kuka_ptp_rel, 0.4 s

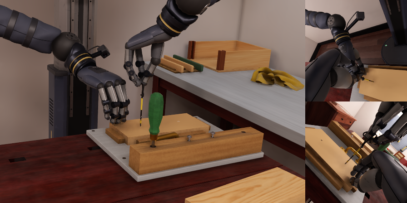R joints 29 44 -88 108 -34 -50 93, 432 -92 37, 36 14 -92, 87 32 39, 1, tips 15 39 124, 21 55 125, 4 55 125, -12 56 122, -27 58 110. L joints 68 7 -89 62 109 -79 -96, 460 -47 134, 0 -1 -100, 82 58 0, 0, tips 13 -45 123, 22 -50 126, 4 -53 125, -13 -48 122, -28 -49 109. Torso joints 915. Base. Camera 1334 -536 391, -82 49 -29, 49 87 7

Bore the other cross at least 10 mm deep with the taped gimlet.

R: PTP_REL {A1 -0.02, A2 -0.21, A3 -0.03, A4 -0.17, A5 0.00, A6 -0.08, A7 -0.07}
R: GRIP(16.2)
R: SET_thumb({thumb_x 0.3, thumb_y 1.2, thumb_z 0.0})
L: PTP_REL {A1 2.74, A2 -14.09, A3 -5.81, A4 -17.51, A5 -4.08, A6 -18.95, A7 -34.90}
SET_torso({t1 0.9})
